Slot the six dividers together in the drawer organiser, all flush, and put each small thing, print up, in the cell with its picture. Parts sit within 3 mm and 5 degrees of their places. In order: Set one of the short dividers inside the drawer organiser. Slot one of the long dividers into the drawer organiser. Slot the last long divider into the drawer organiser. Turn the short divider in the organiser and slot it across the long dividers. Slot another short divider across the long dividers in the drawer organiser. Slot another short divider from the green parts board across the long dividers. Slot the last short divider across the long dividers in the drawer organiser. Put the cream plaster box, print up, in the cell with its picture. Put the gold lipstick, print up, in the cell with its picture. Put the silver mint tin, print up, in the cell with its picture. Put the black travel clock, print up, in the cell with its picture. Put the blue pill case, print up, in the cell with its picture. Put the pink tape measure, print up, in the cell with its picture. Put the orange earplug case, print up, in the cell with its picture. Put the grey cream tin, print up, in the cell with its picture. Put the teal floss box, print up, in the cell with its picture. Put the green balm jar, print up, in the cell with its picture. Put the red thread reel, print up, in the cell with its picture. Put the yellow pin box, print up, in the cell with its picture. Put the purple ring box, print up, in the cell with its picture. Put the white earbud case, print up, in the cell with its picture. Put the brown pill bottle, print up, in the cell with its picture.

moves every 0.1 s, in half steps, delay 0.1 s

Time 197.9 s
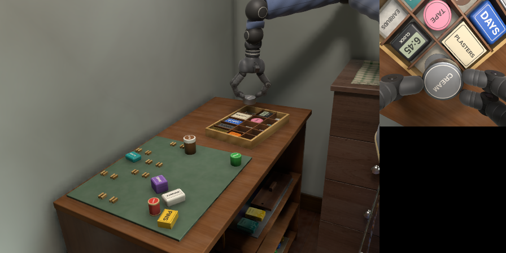C524 R559627600493600500400493497047t500464660i515534661m485533660e667524628

R507532503
R502518500
R502504498502500500500
hold
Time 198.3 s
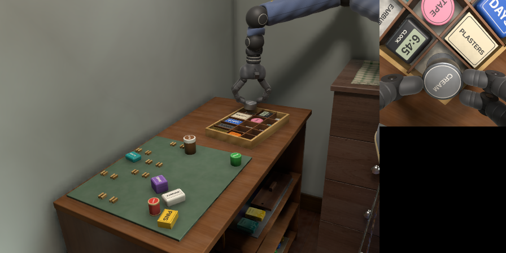C524 R560633601493600500400493501047t500463660i515534660m485533660e668527628

hold
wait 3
R499496496
hold
hold
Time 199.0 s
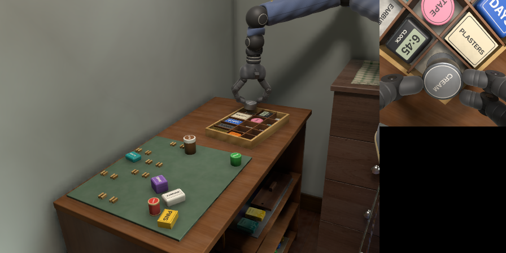C524 R560633601493600500400493502047t500463660i515534660m485533660e667527628

hold
R500504498502498500500
R500512498506498497500
R502520498506498497500
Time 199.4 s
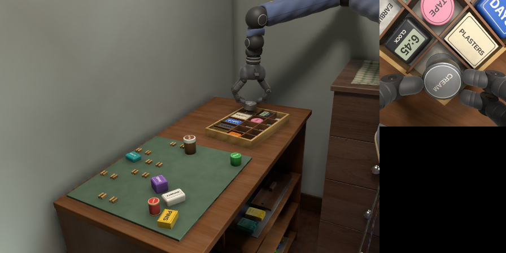C524 R560634601494600501400494501047t500463660i515534660m485533660e667527628

R502522498504498497500
R502522498
R500518498
R502512498
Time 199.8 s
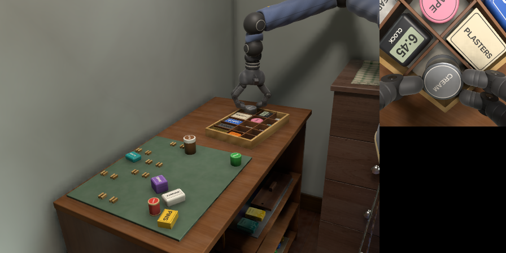C524 R560639601495600503400495500047t500463660i515534660m485533660e664528629

R502506498
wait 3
Rt500503499i500498499m500498499
Rt500499500i500499500m500499500
Rt500498502i500502501m500502500
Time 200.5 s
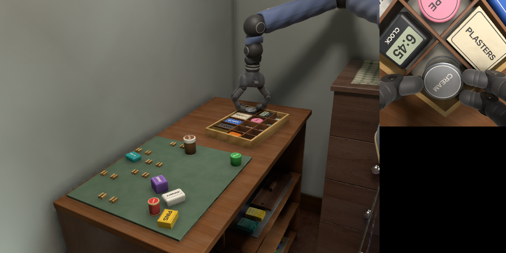C524 R560641602495600503400495500047t500463660i515534660m485533660e663529629

Rt500497504i500503503m500503502
Rt500498503i500503504m500504504
Rt500500501i500502503
Ri500501502
